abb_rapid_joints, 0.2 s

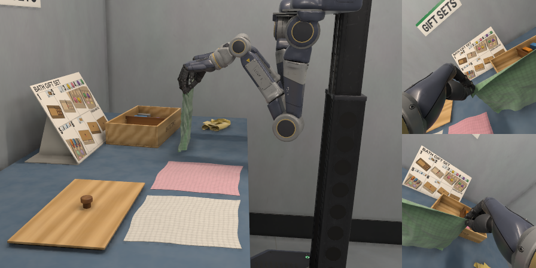R joints -82 19 58 130 145 80 -164, 447 -102 255, 37 4 -93, 92 -18 36, 0, tips 15 49 123, 22 55 127, 2 50 125, -12 47 122, -28 49 109. L joints -5 7 -11 133 -9 -82 15, 449 122 252, 36 -10 -93, -93 0 -37, 0, tips 14 -43 124, 22 -48 125, 6 -50 125, -13 -47 122, -28 -49 109. Torso joints 636. Base. Camera 262 1563 475, 9 -96 -26, -100 -10 2
T_ROB_R: MoveAbsJ [-82.1,18.9,57.9,130.1,145.2,80.3,-164.3], vmax, fine, tool0;
T_ROB_R: g_MoveTo 0.0;
T_ROB_R: Set_thumb [14.5,48.6,123.2];
T_ROB_R: Set_index [22.1,54.5,126.8];
T_ROB_R: Set_middle [1.9,50.3,125.3];
T_ROB_R: Set_ring [-12.5,46.7,121.9];
T_ROB_R: Set_little [-28.0,48.9,109.5];
T_ROB_L: MoveAbsJ [-5.5,7.5,-11.0,133.0,-8.9,-82.3,14.7], vmax, fine, tool0;
T_ROB_L: g_MoveTo 0.0;
T_ROB_L: Set_thumb [14.4,-42.9,124.2];
T_ROB_L: Set_index [21.8,-47.6,124.8];
T_ROB_L: Set_middle [5.8,-50.0,125.1];
T_ROB_L: Set_ring [-12.7,-46.7,121.7];
T_ROB_L: Set_little [-27.5,-49.1,108.7];
Set_torso [635.9];
Set_base [0.0,0.0,0.0];

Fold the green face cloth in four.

T_ROB_R: MoveAbsJ [-84.5,15.1,58.9,130.5,146.2,81.2,-160.6], vmax, fine, tool0;
T_ROB_R: Set_thumb [19.4,79.0,106.3];
T_ROB_R: Set_index [18.4,30.6,116.2];
T_ROB_R: Set_middle [4.9,40.1,120.1];
T_ROB_R: Set_little [-27.9,48.8,109.4];
T_ROB_L: MoveAbsJ [-5.4,4.7,-11.0,132.8,-9.0,-80.6,14.7], vmax, fine, tool0;
T_ROB_L: Set_thumb [20.1,-77.3,104.7];
T_ROB_L: Set_index [18.3,-28.7,115.1];
T_ROB_L: Set_middle [5.1,-39.7,119.7];
T_ROB_L: Set_little [-27.6,-49.0,108.7];
Set_base [0.0,-0.2,0.0];
